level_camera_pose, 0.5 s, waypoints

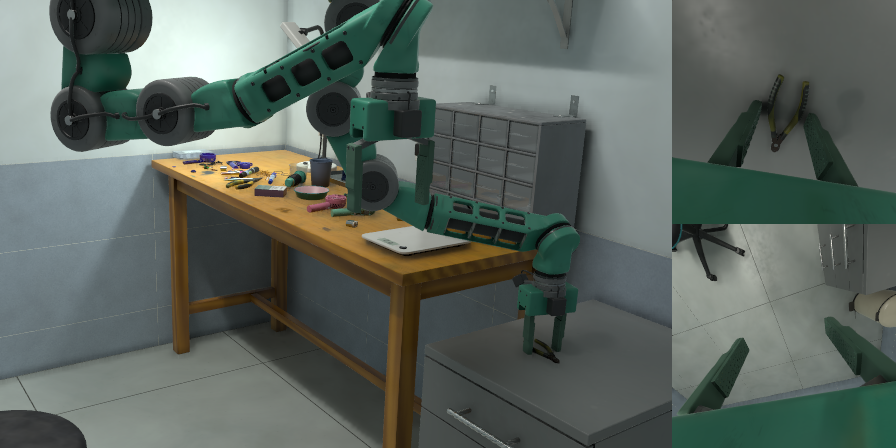R 82 241 1038, 0 100 0, 86 0 51, 104. L 448 650 1455, 0 100 0, 96 0 27, 56. Base. Camera 1254, 1 26 97, 100 -3 0
R521560510500600500586500551104 L612662614500600500596500527056 B500500500

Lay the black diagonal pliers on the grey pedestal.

R520560510 L609643614500600500596500528096 B499500500
